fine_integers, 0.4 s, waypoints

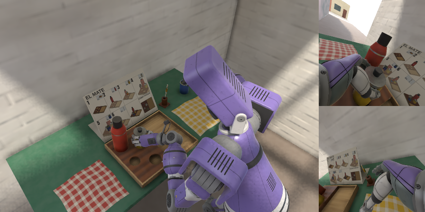R 469 -461 173, 19 79 -58, 97 -24 0, 96, tips 15 -13 123, 21 106 124, 4 106 126, -12 106 122. L 526 -4 120, 77 -37 -52, -43 -90 1, 65, tips 14 -9 124, 20 -89 125, 4 -89 125, -13 -87 122. Base. Camera -73 646 1154, 43 -59 -68, -81 -59 0
46891,-46113,17284,-18691,-14621,-9672,9600,1492,-1253,12277,2122,10619,12405,417,10610,12551,-1245,10632,12168,52619,-445,11995,24919,-5602,14062,6477,1428,-924,12449,2047,-8861,12539,362,-8940,12529,-1278,-8667,12169,0,0,0

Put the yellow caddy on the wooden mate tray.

46932,-46116,17288,-18691,-14623,-9673,9600,1495,-1246,12280,2123,10618,12413,322,10582,12534,-1244,10630,12171,52551,-395,10190,24917,-5613,14066,5043,1532,-4231,11851,2004,-7023,12441,406,-7793,12417,-1201,-8048,12158,3,49,9
